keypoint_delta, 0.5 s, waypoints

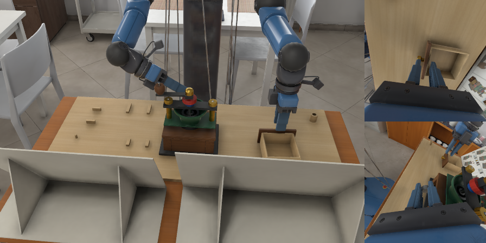R -7 661 986, 84 53 -7, 23 -48 -85, 18. L 289 698 859, 0 100 0, -4 0 -100, 24. Base. Camera 787, 0 63 78, 100 0 0

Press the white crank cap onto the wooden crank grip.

R494430474474526469480534520 L500500500500500504500500495 B500500500
